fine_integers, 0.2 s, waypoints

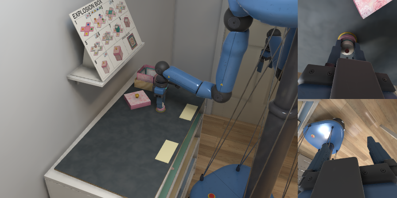R 289 -369 966, 0 0 -100, 0 -100 0, 94. L 371 369 918, -1 0 -100, 59 -81 -1, 31. Base. Camera -700 1139 1881, 69 -44 -58, -54 -84 1
28939,-36922,96608,31414,0,-5,9400,37124,36929,91791,-29847,-9681,83,3089,0,0,0

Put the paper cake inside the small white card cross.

28945,-36923,96608,31415,0,-2,9400,37177,36903,92365,-29847,-9679,71,2952,-3,3,1
